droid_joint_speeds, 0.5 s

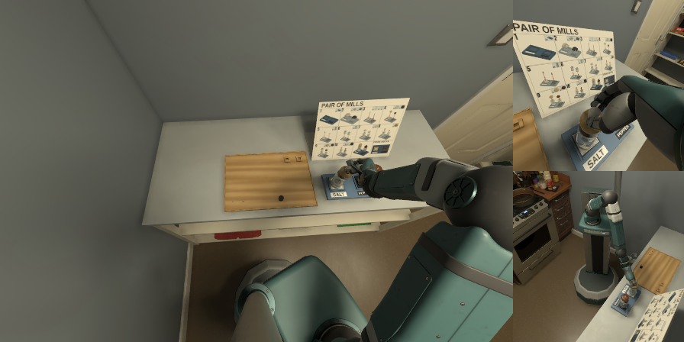R joints -39 41 115 -21 41, 495 389 183, -5 46 -89, 99 12 1, 20, tips 15 29 124, 24 64 126, 6 64 125. Torso joints 772. Base. Head 62 62. Camera -30 230 885, 22 42 -88, 88 -47 0

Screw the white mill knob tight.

[-0.08, -0.01, -0.26, 0.52, -1.56, 0.71, 0.000, -0.010, 0.001, 0.001, 0.010, 0.000, 0.000, 0.010, 0.001, 0.000, 0.000, 0.000, 0.000, 0.00, 0.00]
